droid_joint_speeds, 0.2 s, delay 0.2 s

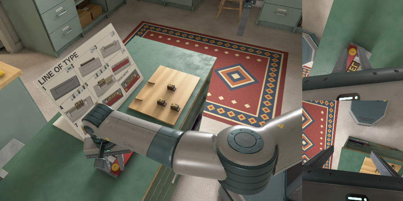R joints 122 42 -105 133 -68 80 -95, 425 -174 1095, 0 0 -100, 0 100 0, 128. L joints 89 50 -103 60 96 -78 -51, 708 523 895, 0 0 -100, 87 49 0, 33. Torso joints 716. Camera 450 789 1604, 27 -62 -74, -93 -37 -3

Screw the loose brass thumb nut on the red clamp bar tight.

[0.00, 0.00, 0.00, 0.00, 0.00, 0.00, 0.00, 0.00, 0.04, 0.00, -0.09, 0.01, 0.05, 0.04, 2.13, 0.74, 0.002]
